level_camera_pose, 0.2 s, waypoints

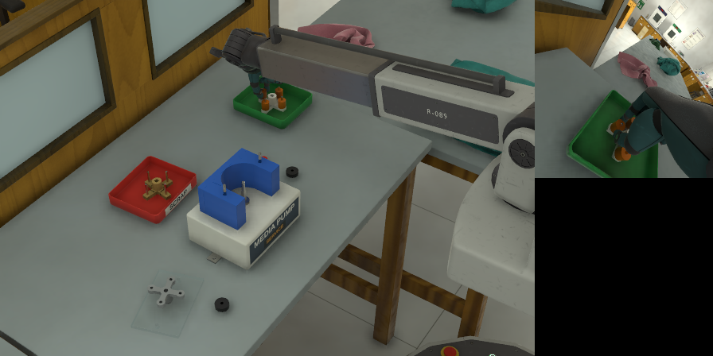R -33 1297 1755, 0 100 0, 56 0 83, 0, tips 15 34 122, 16 63 122, 7 32 70, -8 29 64, -17 31 56. Base. Camera 1337, -1 67 74, 100 2 0
R492824689500600500556500583000t500500500i500500500m500500500r500500500l500500500 B500500500

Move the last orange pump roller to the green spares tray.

R492826689t500499500i500501500r500500501l501500501
